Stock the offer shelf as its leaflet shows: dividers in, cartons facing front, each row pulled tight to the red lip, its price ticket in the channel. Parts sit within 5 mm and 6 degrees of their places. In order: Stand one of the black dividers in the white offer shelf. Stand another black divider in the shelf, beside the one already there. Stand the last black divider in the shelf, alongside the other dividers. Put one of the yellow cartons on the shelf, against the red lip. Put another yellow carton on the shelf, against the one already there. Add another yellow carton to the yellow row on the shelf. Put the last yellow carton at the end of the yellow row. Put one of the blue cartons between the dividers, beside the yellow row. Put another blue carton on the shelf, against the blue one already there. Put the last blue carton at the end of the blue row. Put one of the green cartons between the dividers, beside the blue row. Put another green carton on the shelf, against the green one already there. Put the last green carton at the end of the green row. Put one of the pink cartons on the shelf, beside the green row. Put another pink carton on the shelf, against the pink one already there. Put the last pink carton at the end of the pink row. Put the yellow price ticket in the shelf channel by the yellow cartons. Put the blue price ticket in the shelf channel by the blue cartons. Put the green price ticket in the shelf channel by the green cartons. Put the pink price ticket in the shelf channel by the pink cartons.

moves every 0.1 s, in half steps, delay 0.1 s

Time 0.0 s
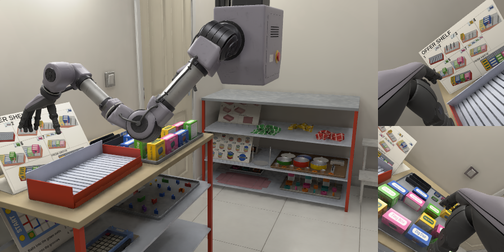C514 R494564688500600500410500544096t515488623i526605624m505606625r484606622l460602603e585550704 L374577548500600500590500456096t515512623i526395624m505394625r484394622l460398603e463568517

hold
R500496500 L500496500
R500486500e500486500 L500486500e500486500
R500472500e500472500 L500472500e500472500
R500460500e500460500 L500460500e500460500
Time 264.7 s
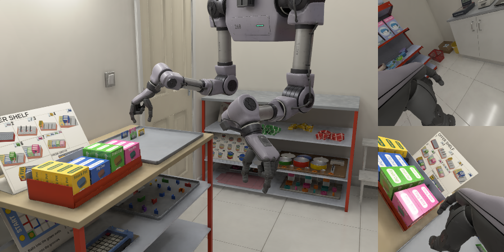C514 R451587632502600501400502500030t515515624i523577625m505543574r489540566l473538559e548555665 L545603483487599492436498577044t515494624i524414626m505457574r489460566l473463560e595556563

R526490507
R509498502500496500500
R500500498
R500500500
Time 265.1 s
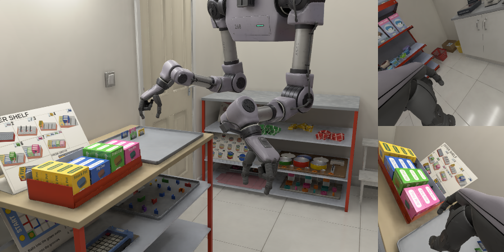C514 R456585633500600500400500493030t515515624i523577625m505543574r489540566l473538559e552554667 L545603483487599491435498576044t515494624i524414626m505457574r489460566l473463560e595556563

hold
B500497497
B500491492
B500484487
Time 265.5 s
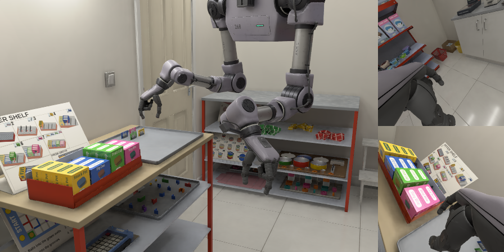C514 R456585633500600500400500494030t515515624i523577625m505543574r489540566l473538559e552554668 L545603483487599491436498576044t515494624i524414626m505457574r489460566l473463560e594556563

B500478482
B499472476
B499465470
B499459465
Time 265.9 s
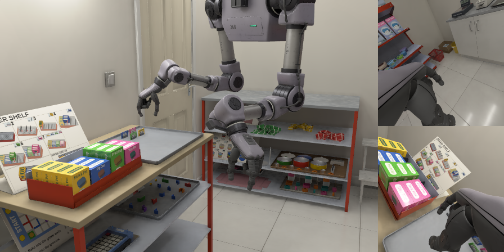C514 R452585647500600500400500499030t515515624i523577625m505543574r489540566l473538559e550554676 L533603492487599492440498580044t515494624i524414626m505457574r489460566l473463560e587556569

B499454461
B499450458
B498445453
B498441449
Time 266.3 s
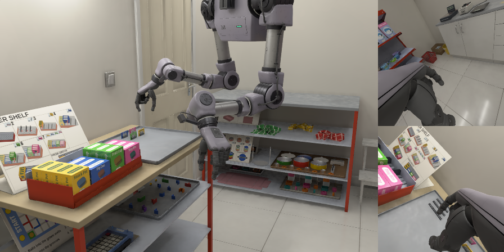C514 R446585677500600500401500510030t515515624i523577625m505543574r489540566l473538559e547554695 L510603514486599493449499586044t515494624i524414626m505457574r489460566l473463560e571556585

B497437446
B497434444
B497432442
B497429440
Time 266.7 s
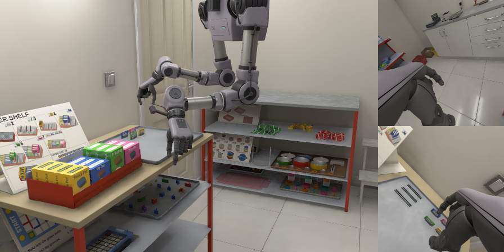C514 R444585726500600500404500528030t515515624i523577625m505543574r489540566l473538559e547554729 L477603554485599496465498594044t515494624i524414626m505457574r489460566l473463560e549556616

B496426437
B496425436
R502500500500500500500 B496426437
B496425436
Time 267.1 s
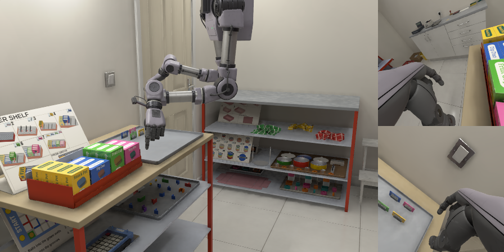C514 R452585775500600500411500545030t515515624i523577625m505543574r489540566l473538559e554554760 L452603601484599499483499599044t515494624i524414626m505457574r489460566l473463560e534556649

B496426437
B497427437
B497429439
B497431441
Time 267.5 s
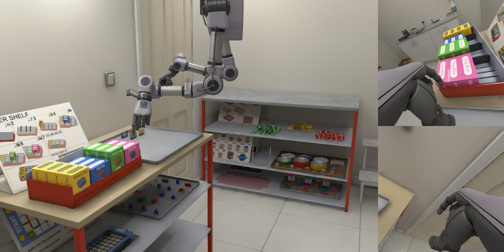C514 R468585823500600500421500561030t515515624i523577625m505543574r489540566l473538559e565554789 L436603651484599502502499600044t515494624i524414626m505457574r489460566l473463560e525556683

B497434444
B497438447
R500502498 B498442450
B498446453
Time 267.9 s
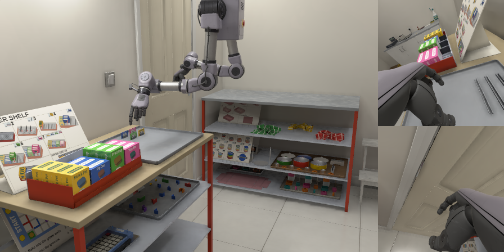C514 R490585861500600500432500573030t515515624i523577625m505543574r489540566l473538559e580554811 L430603697485599504518499598044t515494624i524414626m505457574r489460566l473463560e523556713

B499451458
B499457463
B499461467
B499468473
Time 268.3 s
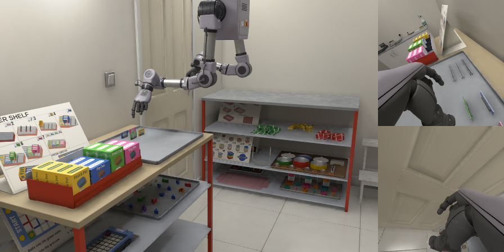C514 R509585888500600500441500581030t515515624i523577625m505543574r489540566l473538559e592554826 L430603732486599506530498595044t515494624i524414626m505457574r489460566l473463560e525556735

B500474478
B500480483
B500487489
B500493494
